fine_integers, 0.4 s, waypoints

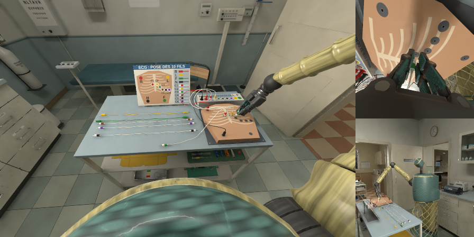R 632 -507 913, 2 38 -92, -100 7 1, 14. Base. Head -8 47. Camera 130 -12 1455, 68 -9 -73, -14 -99 0
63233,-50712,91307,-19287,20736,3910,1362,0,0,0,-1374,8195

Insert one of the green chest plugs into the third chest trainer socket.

62871,-50949,90009,-19274,20687,3817,729,4,1,-1,-1378,8196
